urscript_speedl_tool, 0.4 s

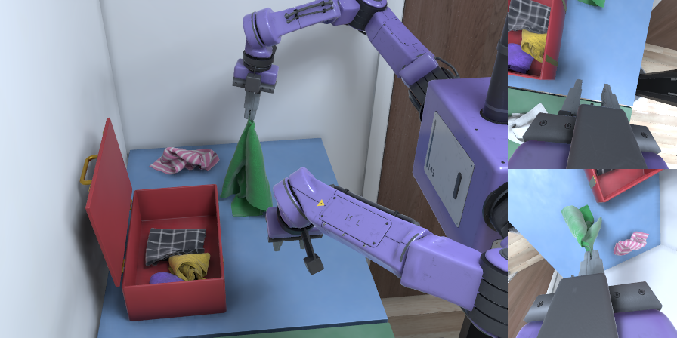R -19 631 1145, -14 99 3, -98 -15 16, 2. L 55 704 775, -5 87 48, 99 0 11, 39. Base. Camera 890, -1 57 82, 100 2 0

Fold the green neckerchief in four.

speedl(in_tool([0.000, 0.000, 0.000, 0.00, 0.00, 0.00]), a=5) # right
rq_move(250) # right
speedl(in_tool([0.000, 0.000, 0.000, 0.00, 0.00, 0.00]), a=5) # left
rq_move(150) # left
set_base([0.000, 0.000, 0.000])
